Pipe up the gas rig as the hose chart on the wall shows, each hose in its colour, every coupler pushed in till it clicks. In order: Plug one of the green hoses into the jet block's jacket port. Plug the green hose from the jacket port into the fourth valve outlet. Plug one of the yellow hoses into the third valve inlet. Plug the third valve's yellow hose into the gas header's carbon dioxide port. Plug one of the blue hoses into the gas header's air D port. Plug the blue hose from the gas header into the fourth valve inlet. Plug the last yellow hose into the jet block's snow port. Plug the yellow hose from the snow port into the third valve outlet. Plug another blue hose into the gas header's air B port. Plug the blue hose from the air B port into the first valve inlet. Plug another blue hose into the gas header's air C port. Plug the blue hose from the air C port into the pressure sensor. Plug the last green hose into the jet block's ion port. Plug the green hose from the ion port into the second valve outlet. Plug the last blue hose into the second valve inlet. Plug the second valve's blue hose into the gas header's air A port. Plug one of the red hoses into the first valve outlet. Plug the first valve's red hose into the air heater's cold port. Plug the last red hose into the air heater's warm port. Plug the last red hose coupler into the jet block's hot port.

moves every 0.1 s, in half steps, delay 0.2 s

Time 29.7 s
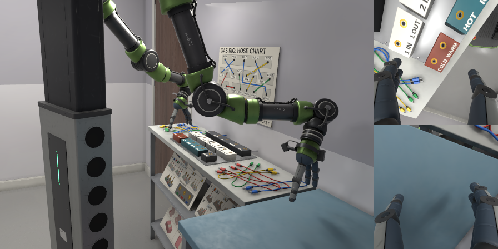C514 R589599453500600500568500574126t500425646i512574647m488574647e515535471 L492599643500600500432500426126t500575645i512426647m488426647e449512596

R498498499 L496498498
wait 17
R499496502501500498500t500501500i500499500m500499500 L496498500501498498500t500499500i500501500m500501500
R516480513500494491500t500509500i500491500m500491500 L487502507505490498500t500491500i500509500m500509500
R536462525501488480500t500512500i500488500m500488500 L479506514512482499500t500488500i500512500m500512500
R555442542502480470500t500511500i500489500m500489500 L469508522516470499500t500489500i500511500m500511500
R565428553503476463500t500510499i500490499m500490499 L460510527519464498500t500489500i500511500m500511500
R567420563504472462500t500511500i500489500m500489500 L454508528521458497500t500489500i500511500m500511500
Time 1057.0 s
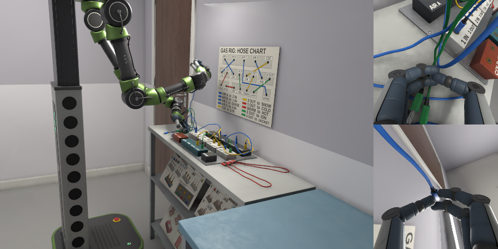C514 R515515683478450584416466458000t500491629i512511631m488498629e436555593 L500619674547571447447474419000t500502627i512498629m488498628e409546695

hold
hold
hold
hold
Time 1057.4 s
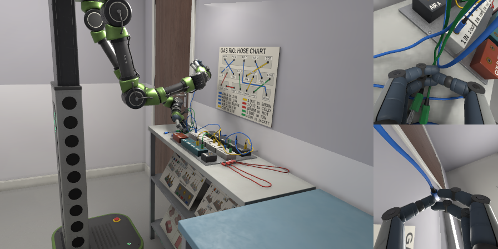C514 R515515683478450584416466458000t500491629i512511631m488498629e436555593 L500619674547571447447474419000t500502627i512498629m488498628e409546695

hold
R497496501
R497482501
R496466500
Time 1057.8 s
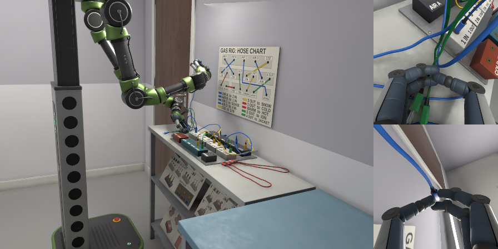C514 R515515683478450584416466458000t500491629i512511631m488498629e436555593 L500619674547571447447474419000t500502627i512498629m488498628e409546695

R496444500
R496430500
R496418500
R496416500t500508494i500491495m500497498
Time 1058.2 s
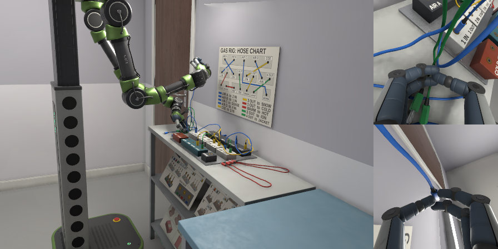C514 R515509683478450584416466458000t500491629i512511631m488498629e437555594 L500619674547571447447474419000t500502627i512498629m488498628e409546695

R496416500t500505497i500493497m500499500
R496416500t500507496i500492496m500499499
R496416500t500506497i500493497
R496416500t500505497i500494497m500499499
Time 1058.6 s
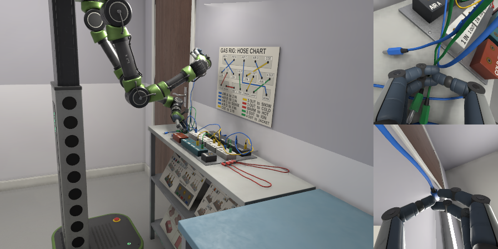C514 R515498683478450584416466458000t500491629i512511631m488498629e440554595 L500619674547571447447474419000t500502627i512498629m488498628e409546695

R496416500
R496416500
R496416500
R496414500
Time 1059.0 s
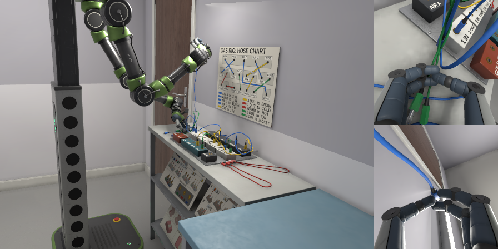C514 R514482683478450584416466458000t500491629i512511631m488499629e447552599 L500619674547571447447474419000t500502627i512498629m488498628e409546695

R496416500
R496418500
R496428500
R496444500
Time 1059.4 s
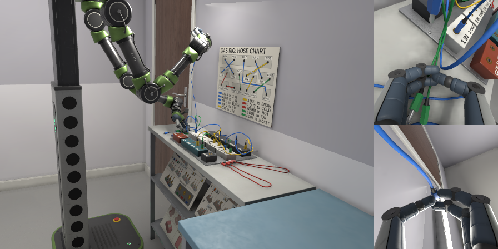C514 R514470683478450584416466458000t500491629i512511631m488499629e453549601 L500619674547571447447474419000t500502627i512498629m488498628e409546695

R496466500
hold
hold
R498496499
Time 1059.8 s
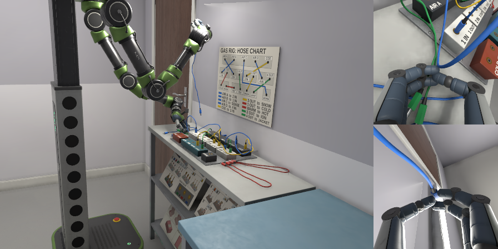C514 R514460684478450584416466458000t500491629i512511631m488499629e459546604 L500619674547571447447474419000t500502627i512498629m488498628e409546695

hold
hold
hold
hold
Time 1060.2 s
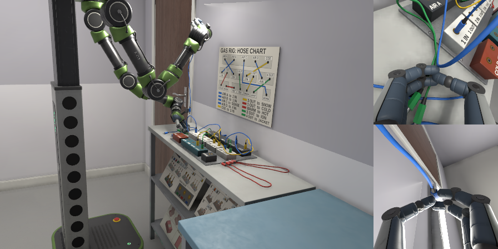C514 R514460684478450584416466458000t500491629i512511631m488499629e459546604 L500619674547571447447474419000t500502627i512498629m488498628e409546695

hold
hold
hold
hold
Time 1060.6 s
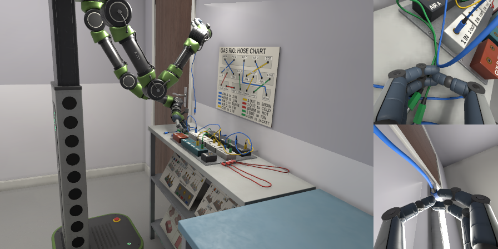C514 R514460684478450584416466458000t500491629i512511631m488499629e459546604 L500619674547571447447474419000t500502627i512498629m488498628e409546695

hold
hold
hold
hold
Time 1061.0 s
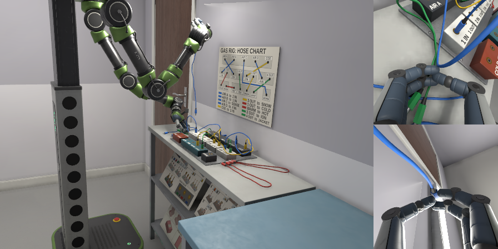C514 R514460684478450584416466458000t500491629i512511631m488499629e459546604 L500619674547571447447474419000t500502627i512498629m488498628e409546695

hold
hold
hold
hold
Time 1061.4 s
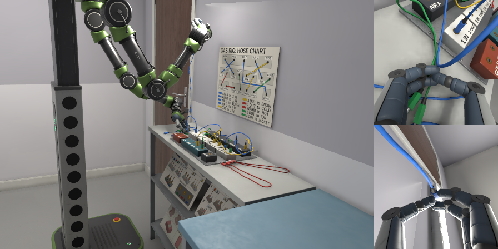C514 R514460684478450584416466458000t500491629i512511631m488499629e459546604 L500619674547571447447474419000t500502627i512498629m488498628e409546695

hold
hold
hold
hold
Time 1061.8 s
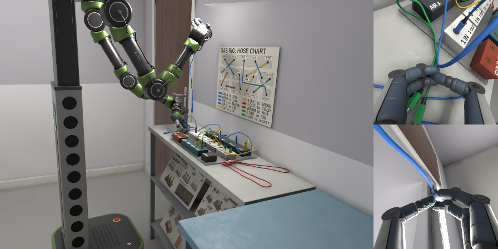C514 R514460684478450584416466458000t500491629i512511631m488499629e459546604 L500619674547571447447474419000t500502627i512498629m488498628e409546695

hold
hold
hold
hold
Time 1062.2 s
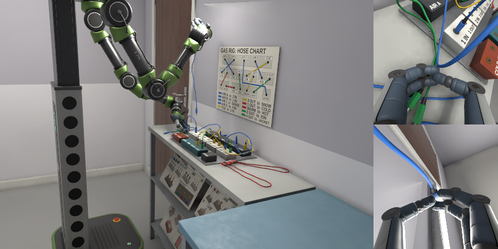C514 R514460684478450584416466458000t500491629i512511631m488499629e459546604 L500619674547571447447474419000t500502627i512498629m488498628e409546695

hold
hold
hold
Rt500505496i500495498
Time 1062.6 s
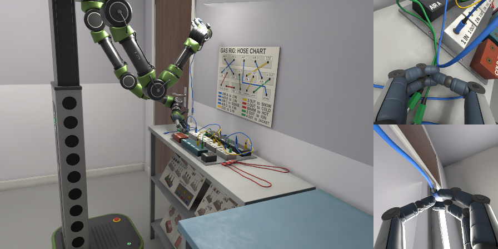C514 R514460684478450584416466458000t500491629i512511631m488499629e459546604 L500619674547571447447474419000t500502627i512498629m488498628e409546695

hold
hold
hold
hold
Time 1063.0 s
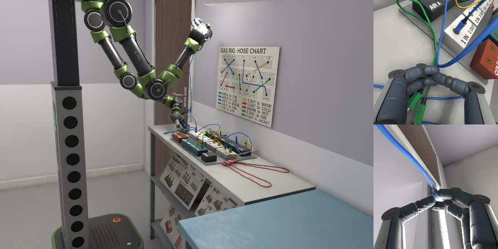C514 R514460684478450584416466458000t500491629i512512632m488499629e459546604 L500619674547571447447474419000t500502627i512498629m488498628e409546695

hold
hold
hold
hold
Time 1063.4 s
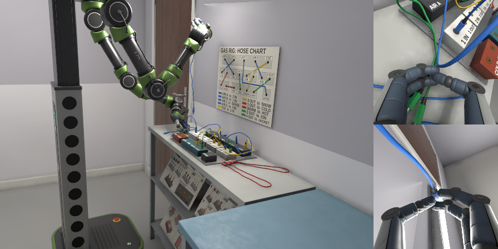C514 R514460684478450584416466458000t500491629i512512632m488499629e459546604 L500619674547571447447474419000t500502627i512498629m488498628e409546695

hold
hold
hold
hold
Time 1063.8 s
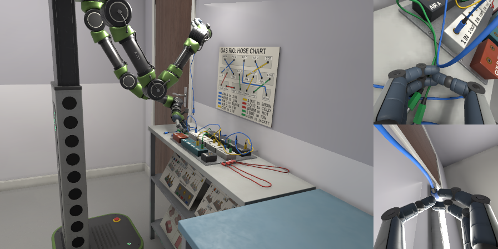C514 R514460684478450584416466458000t500491629i512512632m488499629e459546604 L500619674547571447447474419000t500502627i512498629m488498628e409546695

hold
hold
hold
hold
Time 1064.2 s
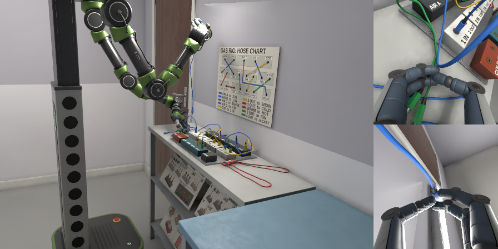C514 R514460684478450584416466458000t500491629i512512632m488499629e459546604 L500619674547571447447474419000t500502627i512498629m488498628e409546695

L495496497
L494486499t500498498i500502498m500501499
L490474511t500507501i500493501m500493501
L484460523t500514503i500487502m500487502
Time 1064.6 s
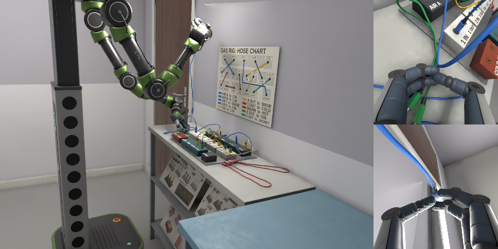C514 R514460684478450584416466458000t500491629i512512632m488499629e459546604 L500619674546571447447474419000t500502627i512497629m488498629e408547695

L473450536500498500500t500514503m500488502
L463442542502498501500m500491501
L446434553504494505500i500496500
L430426567507490504500t500501500
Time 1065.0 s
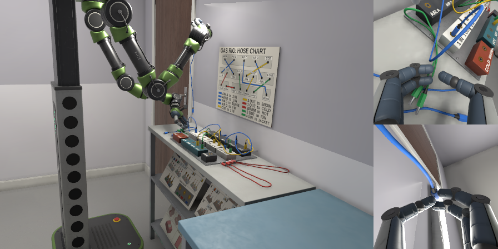C514 R514460683478450584416466458000t500491629i512512632m488499629e459546604 L497613677546571447448474419011t500515629i512487631m488487631e404548695

L416422576510482503500
L408424579513476502500
L404426579515468501500
L398430576517462502500
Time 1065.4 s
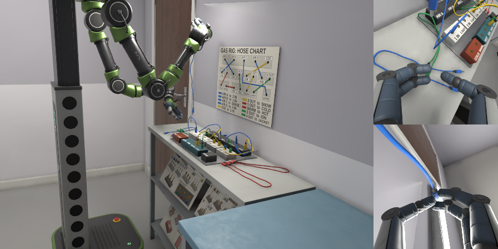C514 R514460684478450584416466458000t500491629i512512632m488499629e459546604 L487601689549574453454476415016t500517630i512484631m488484630e392553694

L396434573519458503500
L391438568521456504500
L388442566521454506500
Rt500504498i500494497 L384444564524454510500
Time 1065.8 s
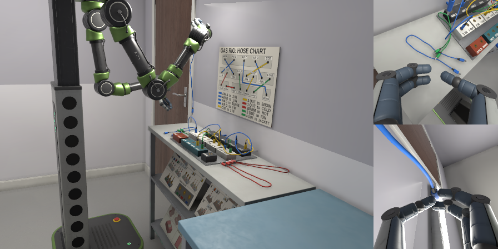C514 R514460684478450584416466458000t500491629i512512632m488499629e459546604 L470590702556578472473485405016t500517630i512484631m488484630e374557688

L383446562525452513500
L384450560526450515500
L390454558521446520500
L398458556516442526500
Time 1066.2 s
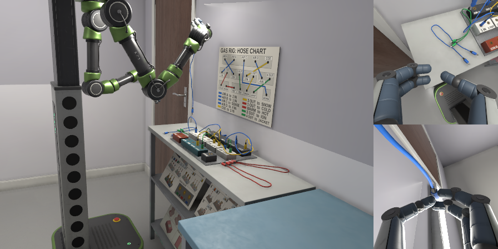C514 R514460684478450584416466458000t500491629i512511632m488499629e459546604 L449580714555584500503499400016t500517630i512484631m488484630e358557674

L410464553510440530500
L421468549506438532500
L431472548501436530500
L439476545495436527500
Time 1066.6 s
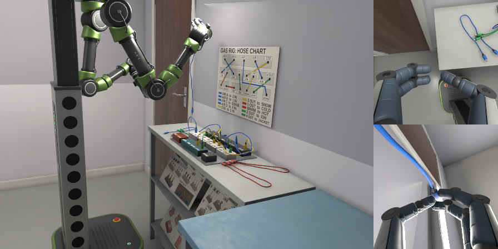C514 R514460683478450584416466458000t500491629i512511632m488499629e459546604 L435574722540589520530507405016t500517630i512484631m488484630e354555669

L446480544491434522500
L448482545488434519500
L444484552492434516500
L441486558496436516500
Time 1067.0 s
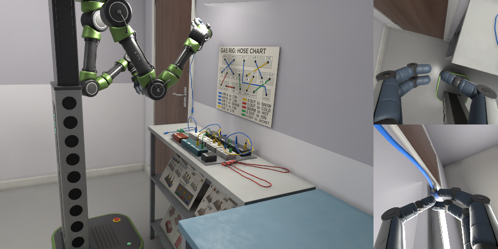C514 R514460684478450584416466458000t500491629i512511632m488499629e459546605 L425571730518594528561512422016t500517630i512484631m488484630e355556669

L449494552507452517500
L459502540513470518500
L475506523513488514500
hold
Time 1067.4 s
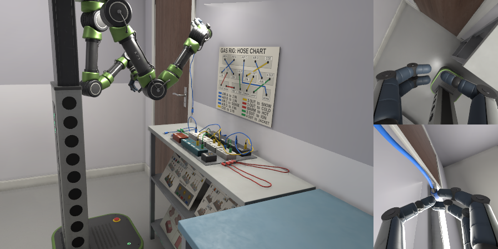C514 R514460684478450584416466458000t500491629i512511632m488499629e459546605 L416569739500596529582517445016t500517630i512484631m488484630e359556671

hold
hold
L498500499502500501500
hold
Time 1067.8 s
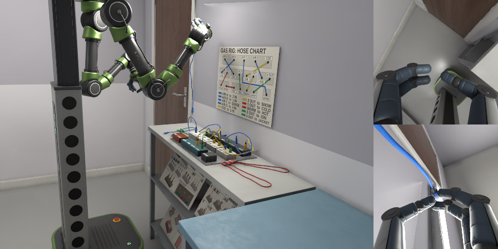C514 R514460684478450584416466458000t500491629i512511632m488499629e459546604 L414570742494594534583523449016t500517630i512484631m488484630e358556671

hold
hold
hold
R500498496 B500500501
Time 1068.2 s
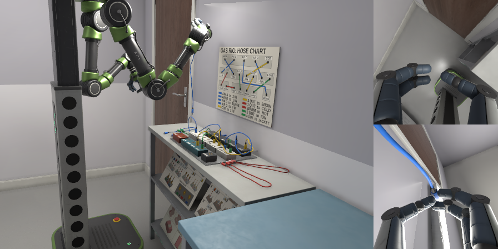C514 R514460684478450584416466458000t500491629i512511632m488499629e459546604 L414570742494594534583524449016t500517630i512484631m488484630e358556671

R504498488500502500500 B499501503
R509498482 B498502506
R513498475500504500500 B497503509
R515498470500506500500 B497503512
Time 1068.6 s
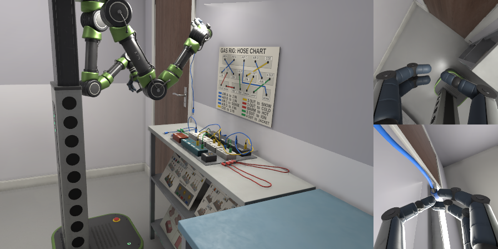C514 R514460684478450584416466458000t500491629i512511632m488499629e459546605 L413570742494594534583524449016t500517630i512484631m488484630e358556671

R521498463500508500500 B496503514
R526498457500508500500 B496504516
R530498450501508498500 B495505518
R533498445501510498500 B495505520
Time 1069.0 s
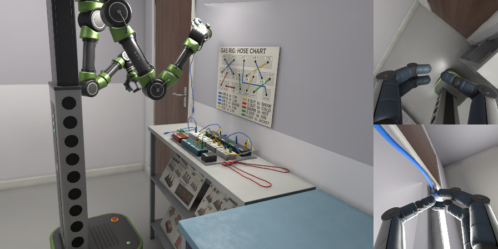C514 R513460684478450584416466458000t500491629i512511632m488499629e459546606 L406570744492594534585524452016t500517630i512484631m488484630e355556671

R536500442500512500500 B494506521
R537498436500512500500 B494506523
R541498433500512500500 B493506524
R541498433500512500500 B493506524
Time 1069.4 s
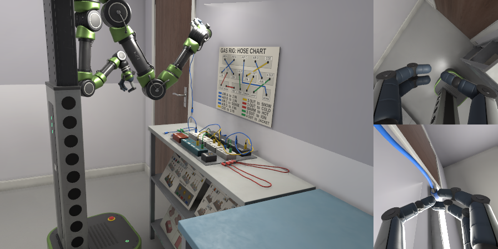C514 R513460685478450584416466457000t500491629i512511632m488499629e458546608 L397570746490594533587524457016t500517630i512484631m488484630e349556671

R544498431500512500500 B493507524
R543498430500512500500 B493507524
R543498432500512500500 B493506524
R541498433500512500500 B493506524
